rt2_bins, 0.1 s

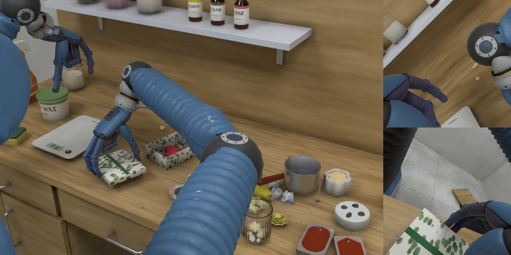R 683 323 41, -5 -9 -99, -93 38 1, 100, tips 15 -14 142, 24 101 142, 7 101 142, -9 32 64. L 688 450 258, 3 -3 -100, -100 -6 -2, 78, tips 15 23 140, 15 -106 143, 7 -34 80, -8 -31 70. Camera -115 -473 743, 72 50 -47, 56 -83 -3

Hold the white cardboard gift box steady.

0 130 127 136 128 128 123 69 128 128 128 128 128 128 128 128 128 128 128 127 128 122 123 121 124 140 86 128 128 128 128 128 128 128 128 128 128 128 128
